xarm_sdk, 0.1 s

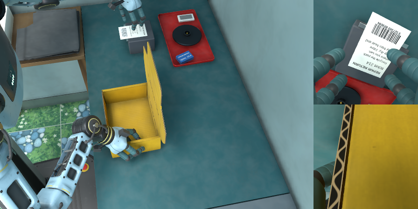R 398 -124 34, 63 -9 -77, 9 100 -3, 7, tips 19 -11 129, 19 12 128, -19 12 128, -19 -10 129. L 500 373 152, 3 0 -100, -35 94 -1, 48, tips 19 32 131, 19 -32 131, -19 -32 131, -19 33 131. Base. Camera 344 -616 1022, 14 54 -83, 97 -26 -1
right.set_servo_cartesian([398.1, -123.7, 34.3, -177.5, 39.4, 176.2])
right.set_gripper_position(54)
right.move_thumb(18.6, -11.3, 128.7)
right.move_index(18.6, 11.9, 128.4)
right.move_middle(-18.6, 12.4, 128.4)
right.move_ring(-18.6, -9.8, 129.3)
left.set_servo_cartesian([499.8, 373.2, 151.6, -179.6, 1.7, -159.7])
left.set_gripper_position(367)
left.move_thumb(18.7, 32.4, 131.2)
left.move_index(18.6, -32.1, 131.0)
left.move_middle(-18.6, -32.0, 130.8)
left.move_ring(-18.6, 32.9, 131.3)
base.move(0.0, 0.0, 0.0)

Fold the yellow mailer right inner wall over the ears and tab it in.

right.set_servo_cartesian([399.4, -124.9, 30.1, -176.9, 41.3, 176.2])
right.set_gripper_position(29)
right.move_thumb(18.6, -10.2, 128.0)
right.move_index(18.6, 9.8, 127.3)
right.move_middle(-18.6, 9.6, 127.4)
right.move_ring(-18.6, -2.9, 126.3)
left.set_servo_cartesian([499.0, 372.9, 152.0, -179.6, 1.7, -159.8])
left.set_gripper_position(364)
left.move_thumb(18.7, 32.3, 131.2)
left.move_index(18.6, -31.7, 131.3)
left.move_middle(-18.6, -31.9, 130.8)
left.move_ring(-18.6, 32.9, 131.4)
base.move(21.6, 6.8, -0.6)
